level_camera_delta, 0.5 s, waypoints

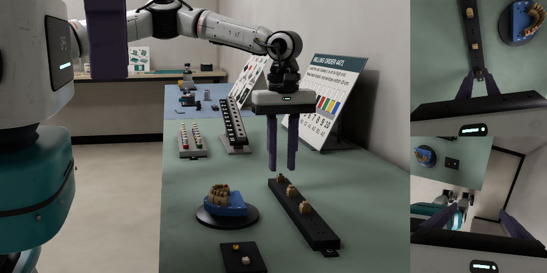R -78 14 352, 0 100 0, 17 0 -98, 128. L 166 275 869, 1 100 0, -100 1 -9, 30. Base. Camera 336, 0 23 97, 100 2 0

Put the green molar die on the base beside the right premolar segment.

L500528499500500501500
